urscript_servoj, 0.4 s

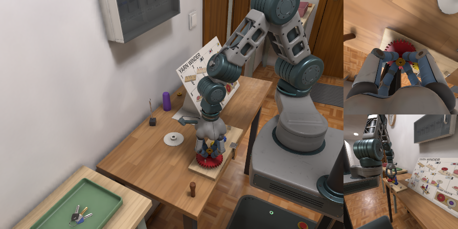R joints 68 -119 24 124 0 32 161, 325 97 828, 0 0 -100, -35 -94 0, 21, tips 0 -20 157, 19 0 157, 0 19 157, -20 0 157. Torso joints 578. Base. Camera 56 713 1500, 45 -66 -60, -85 -52 -7
servoj([1.1899, -2.0825, 0.4234, 2.1609, 0.0025, 0.5576, 2.8160])
rq_move(222)
set_thumb([0.000, -0.020, 0.157])
set_index([0.019, 0.000, 0.157])
set_middle([0.000, 0.019, 0.157])
set_ring([-0.020, 0.000, 0.157])
set_torso([0.578])
set_base([0.000, 0.000, 0.0000])

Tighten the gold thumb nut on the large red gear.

servoj([1.0948, -2.0112, 0.3746, 2.2255, 0.0018, 0.5391, 2.1558])
rq_move(213)
set_thumb([0.000, -0.023, 0.157])
set_index([0.022, 0.000, 0.157])
set_middle([0.000, 0.022, 0.157])
set_ring([-0.024, 0.000, 0.157])
set_base([0.000, 0.000, -0.0002])
